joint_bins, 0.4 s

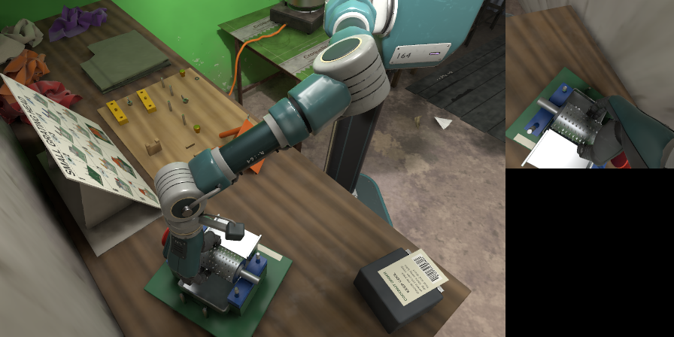R joints 102 12 117 67 71 64 142, 510 -511 895, -41 31 -86, 71 -49 -51, 48, tips 14 15 124, 24 78 125, 7 79 125, -10 43 56, -22 41 51. Torso joints 667. Base. Camera 837 -439 1556, -64 4 -77, 8 100 -2

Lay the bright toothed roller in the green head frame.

128 130 133 127 124 124 129 89 128 128 128 128 128 128 128 128 128 128 128 128 128 128 128 128 128 128 128
